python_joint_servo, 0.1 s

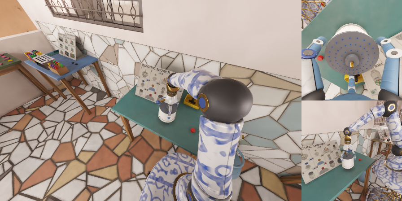R joints -29 23 -3 103 1 54 10, 467 201 955, 2 0 -100, 96 28 2, 133, tips 0 -75 147, 64 37 147, -64 37 147. Torso joints 506. Base. Camera 14 177 1528, 63 22 -75, 33 -94 0
arm.servo_j([-0.503, 0.395, -0.050, 1.789, 0.017, 0.938, 0.168])
arm.gripper.move(0.133)
arm.move_thumb(0.000, -0.075, 0.147)
arm.move_index(0.064, 0.037, 0.147)
arm.move_middle(-0.064, 0.037, 0.147)
torso.move(0.506)
base.move(0.000, 0.000, 0.000)

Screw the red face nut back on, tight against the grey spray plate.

arm.servo_j([-0.504, 0.380, -0.050, 1.774, 0.016, 0.967, 0.169])
arm.move_index(0.065, 0.037, 0.147)
arm.move_middle(-0.065, 0.036, 0.147)
